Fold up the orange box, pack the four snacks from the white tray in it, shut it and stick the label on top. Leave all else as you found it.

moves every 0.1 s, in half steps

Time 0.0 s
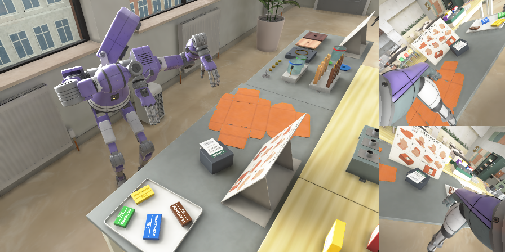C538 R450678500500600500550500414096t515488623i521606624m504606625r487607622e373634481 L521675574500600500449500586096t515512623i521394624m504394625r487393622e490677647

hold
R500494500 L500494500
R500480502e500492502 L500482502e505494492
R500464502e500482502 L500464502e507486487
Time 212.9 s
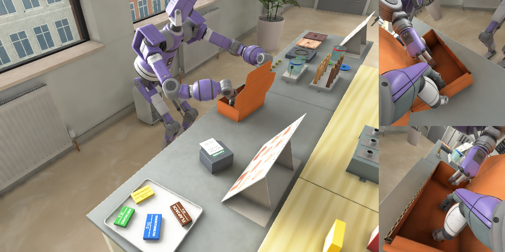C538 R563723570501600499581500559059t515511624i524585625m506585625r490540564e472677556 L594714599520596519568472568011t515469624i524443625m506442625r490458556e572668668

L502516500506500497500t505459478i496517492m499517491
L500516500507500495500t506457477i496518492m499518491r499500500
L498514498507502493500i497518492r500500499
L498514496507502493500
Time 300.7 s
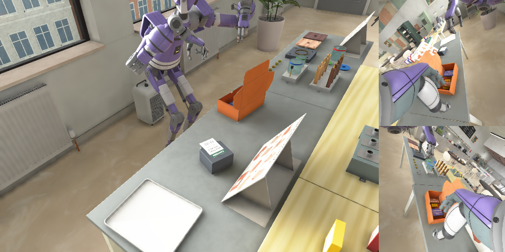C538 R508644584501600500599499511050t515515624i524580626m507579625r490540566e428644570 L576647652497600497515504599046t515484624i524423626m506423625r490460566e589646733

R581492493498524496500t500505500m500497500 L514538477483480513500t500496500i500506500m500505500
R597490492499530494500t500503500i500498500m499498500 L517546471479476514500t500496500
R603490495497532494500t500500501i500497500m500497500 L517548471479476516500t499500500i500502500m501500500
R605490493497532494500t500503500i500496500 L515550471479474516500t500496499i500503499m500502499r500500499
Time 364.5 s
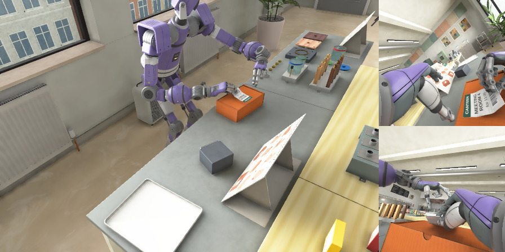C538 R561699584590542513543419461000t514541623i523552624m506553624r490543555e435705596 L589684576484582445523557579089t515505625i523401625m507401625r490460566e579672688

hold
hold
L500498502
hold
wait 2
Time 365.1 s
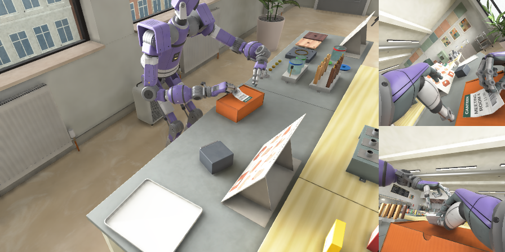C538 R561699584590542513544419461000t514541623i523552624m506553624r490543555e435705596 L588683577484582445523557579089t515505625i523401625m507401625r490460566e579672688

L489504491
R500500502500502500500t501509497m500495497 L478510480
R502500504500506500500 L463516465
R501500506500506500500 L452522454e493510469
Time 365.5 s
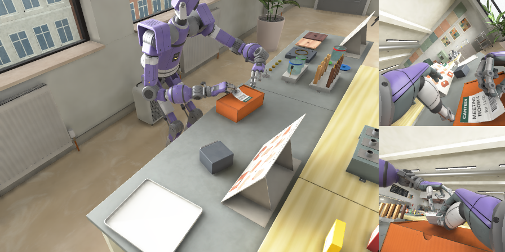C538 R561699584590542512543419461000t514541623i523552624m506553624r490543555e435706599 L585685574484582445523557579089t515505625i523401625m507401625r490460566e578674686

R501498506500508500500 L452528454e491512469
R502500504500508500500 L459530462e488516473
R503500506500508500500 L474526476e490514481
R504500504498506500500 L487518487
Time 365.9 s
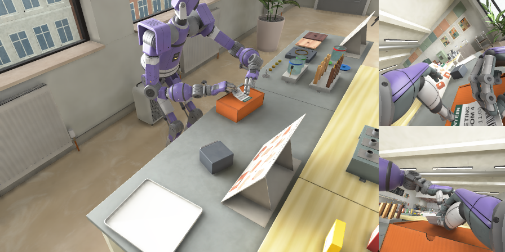C538 R562699585591542506541419458000t515541623i523552624m506552624r490543555e437707608 L575691564484582445523557579089t515505625i523401625m507401625r490460566e576677680

R502500504500506500500
hold
R500500502
L500500500
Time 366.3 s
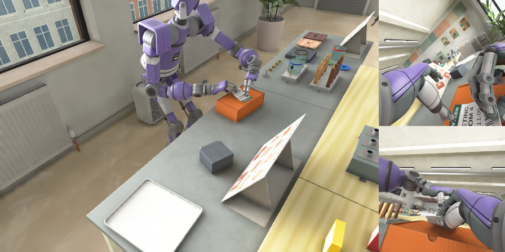C538 R562699586591542503539419457000t515541623i523552624m506552624r490543555e438708611 L575692564484582445523557579089t515505625i523401625m507401625r490460566e576677679

hold
hold
L500504500
L500508500
L500512500
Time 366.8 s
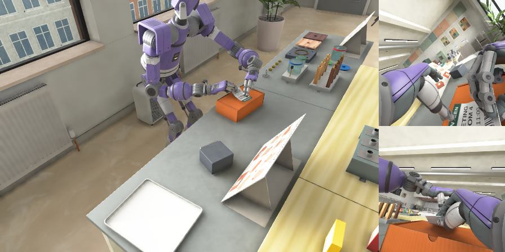C538 R562699586591542503539419457000t515541623i523552624m506552624r490543555e438708611 L575693564484582445523557579089t515505625i523401625m507401625r490460566e576677679

L500516500
L500516500
L500514500
L500512500
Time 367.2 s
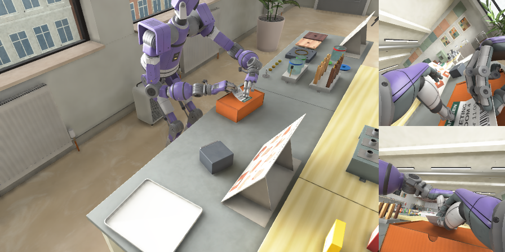C538 R562699586591542503539419457000t515541624i523552624m506552624r490543555e438708611 L575695564484582445523557579088t515504625i523401625m507401625r490460566e575678679

hold
hold
Rt501507498i499496498m499496498 Lt499502499
R502498498t500502499i500499499m500499499
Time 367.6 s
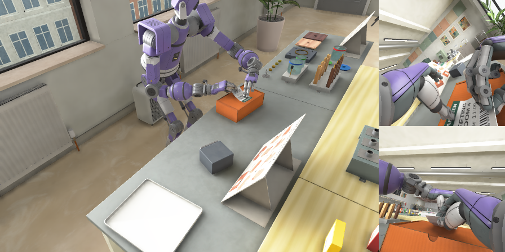C538 R562699586591542503539419457000t514541624i523552624m506552624r490543555e438708611 L575696564484582446523557579087t516503625i523401625m507401625r490460566e575678679

R502496498t500499500i500501500m500501500 Lt499503499
Ri500501500
R500498500t500498500i500502500m500502500
R500496500t500497500i500503500m500503500 Lt499504500
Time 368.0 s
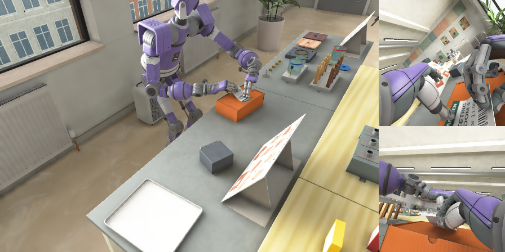C538 R562698586591542503539419457000t514539624i523553624m506554624r490543555e438708612 L575696564484582446523557579087t516504624i523401625m507401625r490460566e575678679

R500494498t500493500i500506500m500507500r500499502
R500494498t501486500i500512501m500512501r500499505
R500494500t502481500i500515501m500515501r500499505
Rt502482499i500512501r500499505 Lt498505498
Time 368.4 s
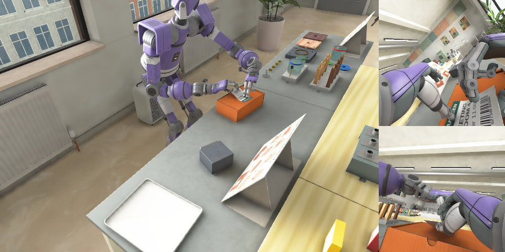C538 R563697586591542503539419457024t513526624i523565625m506566625r490542560e439708612 L575695564484582446523557579087t516504625i523401625m507401625r490460566e575678679

R496494504t504487499i500507500r500499505
R491494509t504492499r500499505
R486494517t505495500m500501500r500499504
R484494521t506498500r500499502 Lt494504499
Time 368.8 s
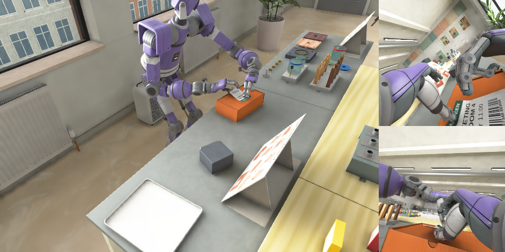C538 R561696587591542503539418458042t513515623i523571625m506572625r490541565e438708614 L575696564484583446523556579089t518505624i523401625m507401625r490460566e575678679

R482492521t506500501
R480492520500500502500t506502501 Lt493503499
R471484512497496506500t506503501 Lt492503499
R462478495493492511500t500505501 Lt492502499
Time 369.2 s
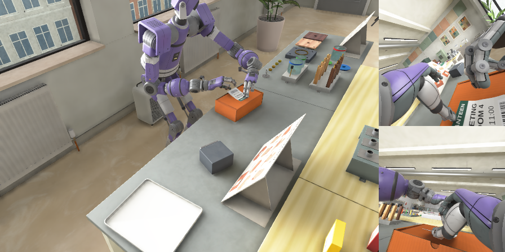C538 R557694591590543503541419459041t518516624i523572625m506572625r490540566e434707619 L575695564484583446523556579089t518505624i523401625m507401625r490460566e575678679

R456470472488486517500t497505500 Lt492503499
R452464456484482523500t497504500 Lt492503498
R451466443482480526500 Lt491503498
R451474436484480527500
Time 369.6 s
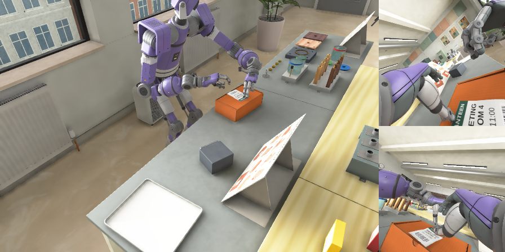C538 R546687583581558508558423474036t516521624i523572625m506572625r490540566e427705604 L575696564484582446523557579089t515505624i523401625m507401625r490460566e575678679

R454482430484482527500t499501500
R458488426482482525500 Lt493503499
R458490424482480526500e457418376
R458490424482480526500e463412394 Lt495504499
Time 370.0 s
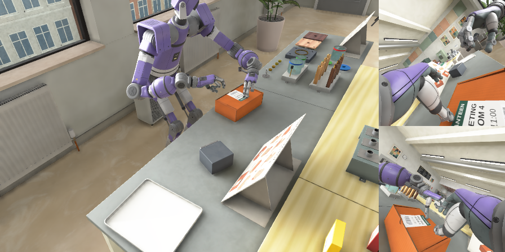C538 R535685567567574510574434493035t515521624i523572625m506572625r490540566e417691576 L575696564484582446523557579088t513504624i523401625m507401625r490460566e575678679

R460490428484482525500e471416415
R462490430484482523500e482426434 Lt496504499
R471492445488486519500 Lt497504499
R479494462491490513500 Lt499504499
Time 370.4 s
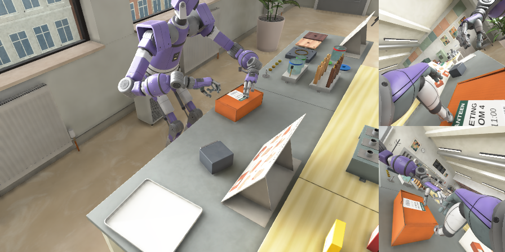C538 R528683554554584508583446509035t515522624i523572625m506572625r490540566e413675561 L575696564484582446523557579089t511505624i523401625m507401625r490460566e575678679

R490498481495496508500
Lt501503500
hold
Lt502504499
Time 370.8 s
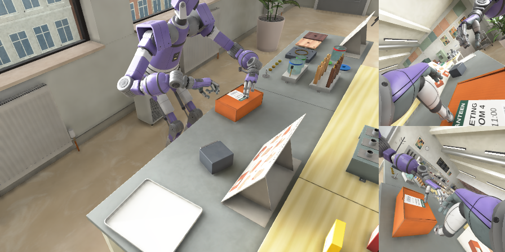C538 R525682551550587507586450513035t515522624i523572625m506572625r490540566e413673560 L575696564484582446523557579088t512504625i523401625m507401625r490460566e575678679

Lt502504499
Lt502504499
R502502498 Lt503504499
hold
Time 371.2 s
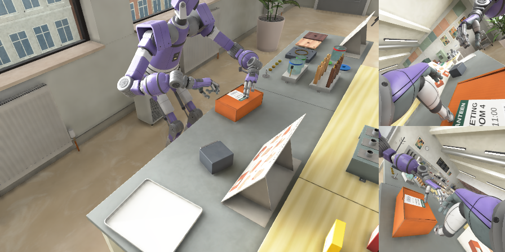C538 R525683551550587507586450513035t515522624i523572625m506572625r490540566e413674560 L575696564484582446523557579088t513504624i523401625m507401625r490460566e575678679

R502502500 Lt503504499
Lt504504499
hold
hold
L496504500t504504500
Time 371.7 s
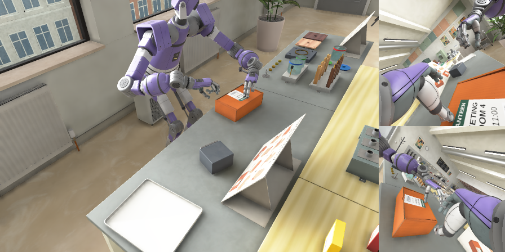C538 R526683551550587507586450513035t515522624i523572625m506572625r490540566e413674560 L575696564485582446523557579089t513505624i523401625m507401625r490460566e575678679

L494498501t505504500
L490490505
L485486511
L481490514t500499500
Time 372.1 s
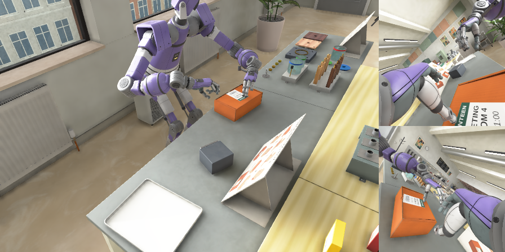C538 R526683551550587507586450513035t515522624i523572625m506572625r490540566e413674560 L573694565484582445523557579092t518508624i523401625m507401625r490460566e575678681

L479498516t497497500
L483502513
L489504507
L496502504
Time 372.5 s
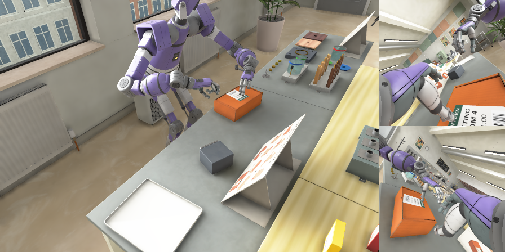C538 R526683551550587507586450513035t515522624i523572625m506572625r490540566e413674560 L570694567484582445523557579089t515505624i523401625m507401625r490460566e575678684

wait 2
L500500500
hold
L500502500
hold
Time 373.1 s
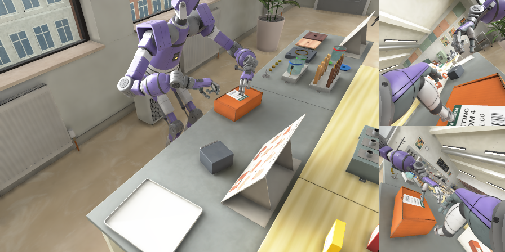C538 R526683551550587507586450513035t515522624i523572625m506572625r490540566e413674560 L569694568484582445523557579089t515505624i523401625m507401625r490460566e575678684

L500504500
L500504500
L500504500
L500504500
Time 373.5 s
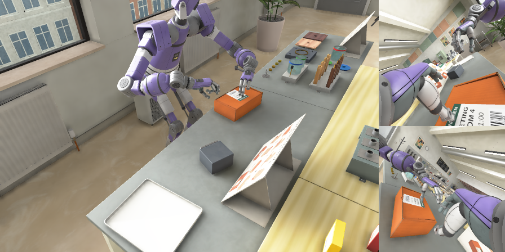C538 R526683551550587507586450513035t515522624i523572625m506572625r490540566e413674560 L569695568484582445523557579089t515505624i523401625m507401625r490460566e575679684

L502504500
L502502498500498500500
L502500496
L503500494500496500500
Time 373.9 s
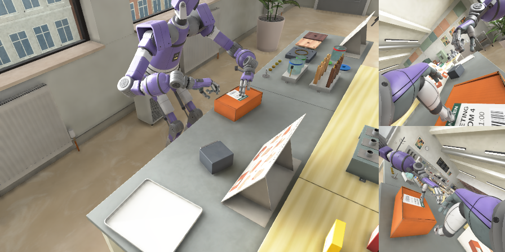C538 R526683551550587507586450513035t515522624i523572625m506572625r490540566e413674560 L570695567485582445522557579089t515505624i523401625m507401625r490460566e575679684

L507500495500494500500
L507500495
L505500494500496500500
L505500494500494500500
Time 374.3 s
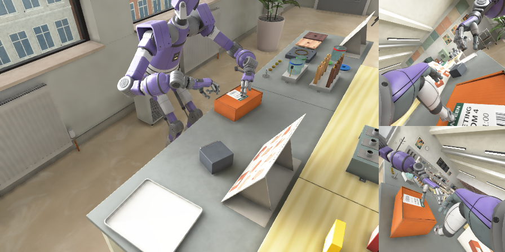C538 R526683551550587507586450513035t515522624i523572625m506572625r490540566e413674560 L571695566486582445520557580089t515505624i523401625m507401625r490460566e575679683

L504500496
L502500496500498500500
L502500498500498500500
hold
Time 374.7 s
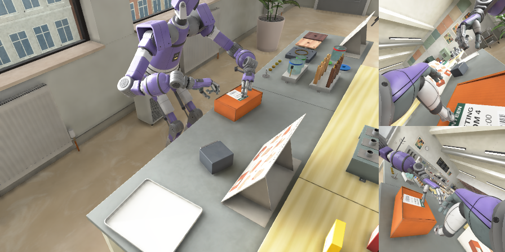C538 R526683551550587507586450513035t515522624i523572625m506572625r490540566e413674560 L572695565488582444518557580089t515505624i523401625m507401625r490460566e574679683

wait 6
L500502498
L502502496500498500500
L504500496500496500500
L505500494500496500500
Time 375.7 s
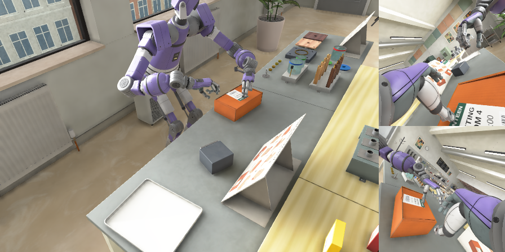C538 R526683551550587507586450513035t515522624i523572625m506572625r490540566e413674560 L573695565489582444516557581089t515505624i523401625m507401625r490460566e574679683

L505502494500496500500
L505502494498494500500
L507502495t499500501
L505502494500496500500
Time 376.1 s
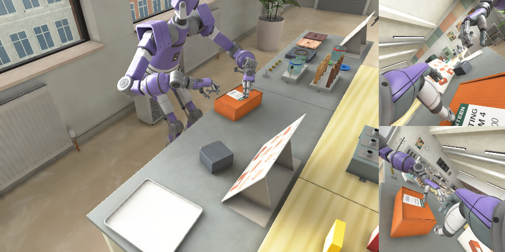C538 R526683551550587507586450513035t515522624i523572625m506572625r490540566e413674560 L574695564490582443513557581089t516505625i523401625m507401625r490460566e574679682

L505502494500496500500
Lt498499500
hold
Lt498499499
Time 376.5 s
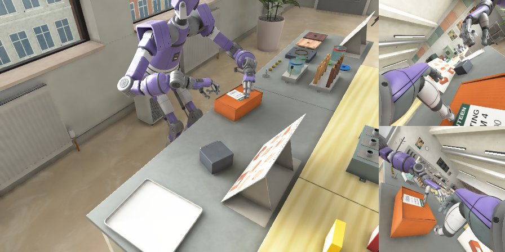C538 R526683551550587507586450513035t515522624i523572625m506572625r490540566e413674560 L574695563491582444512557581088t515504625i523401625m507401625r490460566e574680682

Lt498500499
hold
hold
L502500498
L500496498
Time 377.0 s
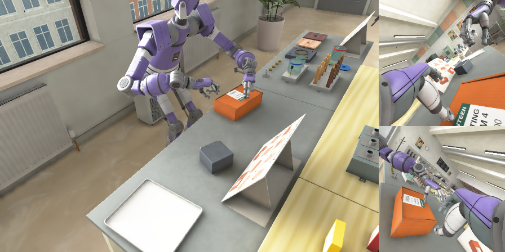C538 R526683551550587507586450513035t515522624i523572625m506572625r490540566e413674560 L574695563491582443512557581088t514504624i523401625m507401625r490460566e574680682

L498490500t500501500
L496488502t501501500
L493488507500502500500
L487492513500506500500
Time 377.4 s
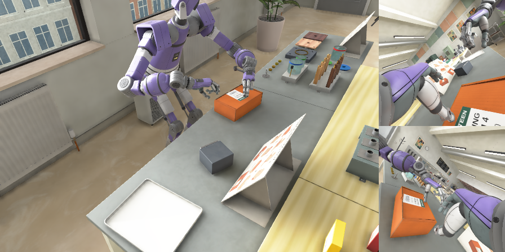C538 R526683551550587507586450513035t515522624i523572625m506572625r490540566e413674560 L573693564491582443513557581089t515505624i523401625m507401625r490460566e574679682

L482500519500508500500
L482506519500510500500
L489512513
L493516507
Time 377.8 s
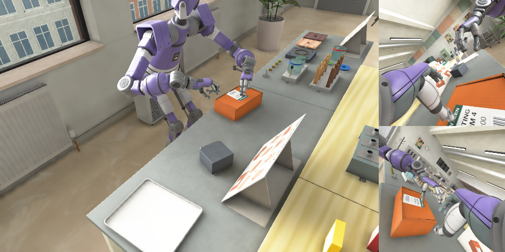C538 R526683551550587507586450513035t515522624i523572625m506572625r490540566e413674560 L570695567488582444517557580089t515505624i523401625m507401625r490460566e574679685

L498516502
L500510500
hold
hold
L498504498
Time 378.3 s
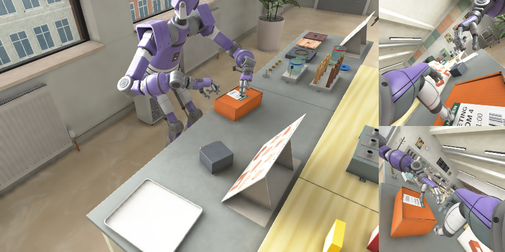C538 R526683551550587507586450513035t515522624i523572625m506572625r490540566e413674560 L570696568488582444517557580088t515504624i523401625m507401625r490460566e574679686

L498498498
L498492498
L498484502498502500500
L491484511500504500500e509488511
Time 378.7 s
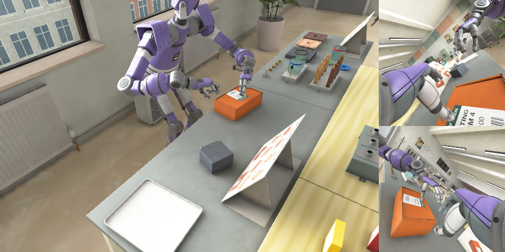C538 R526683551550587507586450513035t515522624i523572625m506572625r490540566e413674560 L569694567488582444518557580089t515505624i523401625m507401625r490460566e574679686

L484490519500506500500
L478498526500508500500
L475504530500508500500
L480510524500506500500
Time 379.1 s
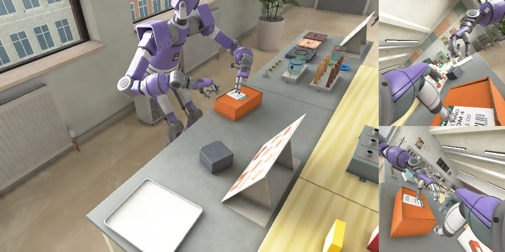C538 R526683551550587507586450513035t515522624i523572625m506572625r490540566e413674560 L565693573485582445522557579089t515505624i523401625m507401625r490460566e575678691

L487514513500504502500
L495516506
L500514502
L500508500
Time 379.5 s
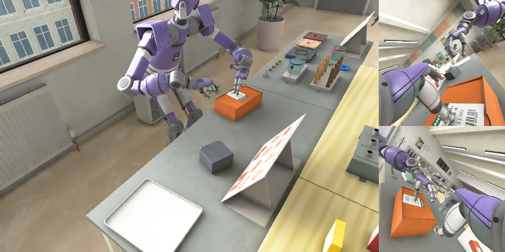C538 R526683551550587507586450513035t515522624i523572625m506572625r490540566e413674560 L563696575484582445523557579088t515505624i523401625m507401625r490460566e574679692

hold
hold
L500502498
L500496500
L498488500
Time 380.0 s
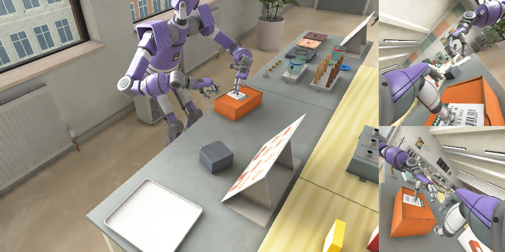C538 R526683551550587507586450513035t515522624i523572625m506572625r490540566e413674560 L563696575484582445523557579088t515505624i523401625m507401625r490460566e574678692

L496484504
L491486511
L482492523
L475496530
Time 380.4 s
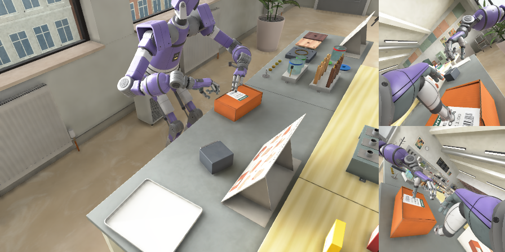C538 R526683551550587507586450513035t515522624i523572625m506572625r490540566e413674560 L560693578484582445523557579089t515505624i523401625m507401625r490460566e575677695

L477504530
L482510523
L491514511
L496516504
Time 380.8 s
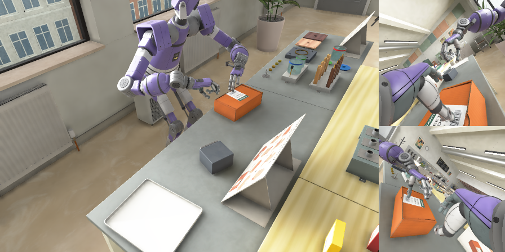C538 R526683551550587507586450513035t515522624i523572625m506572625r490540566e413674560 L557695582484582445523557579089t515505624i523401625m507401625r490460566e574677700

L498514502
L498508500
L500504500
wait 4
L500500500
